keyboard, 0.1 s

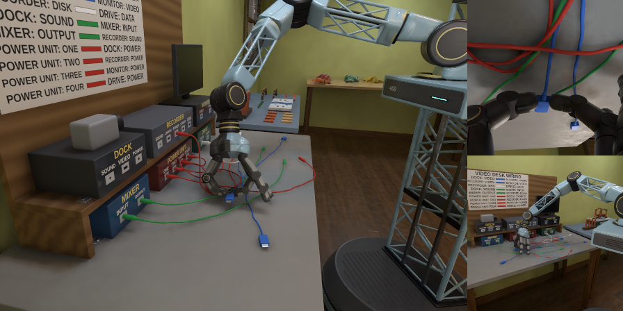R 3 394 724, 6 91 -41, 99 -10 -8, 14, tips 0 -22 158, 30 106 171, 0 15 161, -30 97 176. Camera 421, 1 35 94, 100 -2 0

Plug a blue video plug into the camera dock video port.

> r2 x13 thumb 0 -4 3 index 0 -6 3 middle 0 5 4 ring 0 -1 1
